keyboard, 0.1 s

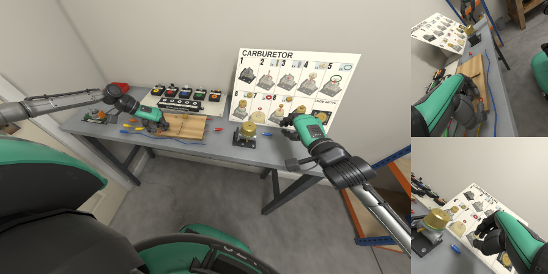R 267 361 334, -3 75 66, -5 -66 75, 8, tips 15 35 124, 21 58 125, 4 58 125, -12 59 122, -28 61 110. L -221 450 412, 3 100 1, -99 3 -12, 8, tips 17 -31 106, 18 -63 108, 6 -43 74, -10 -40 66, -21 -39 60. Base. Head 21 45. Camera 466, -3 77 64, 100 3 0

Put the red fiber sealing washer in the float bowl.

L> f2 x1
